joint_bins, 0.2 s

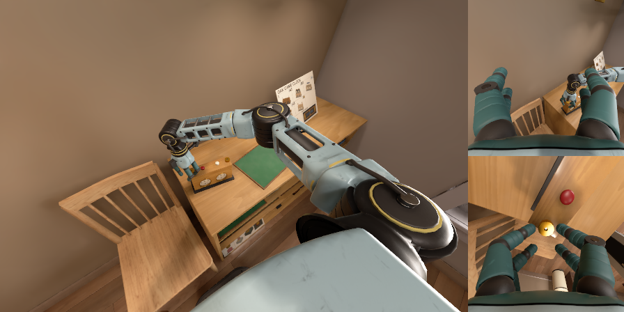R joints 83 20 -100 70 -92 76 28, 546 -91 131, 0 0 -100, -92 -39 0, 30, tips 18 -23 131, 19 23 131, -19 23 131, -19 -23 131. L joints 24 55 21 141 -99 66 -75, 435 198 561, 79 -60 -14, -61 -79 -1, 112, tips 19 66 131, 19 -66 131, -19 -66 131, -19 66 131. Torso joints 777. Base. Head -33 48. Camera 119 -42 675, 55 -37 -75, -55 -83 0

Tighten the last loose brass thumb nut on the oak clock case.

129 134 127 137 127 127 47 68 128 128 128 128 128 128 128 128 128 128 128 128 128 128 128 128 128 128 128 255 128 128 128 128 128 128 128 128 128 128 128 128 128 128 128 128 128 128
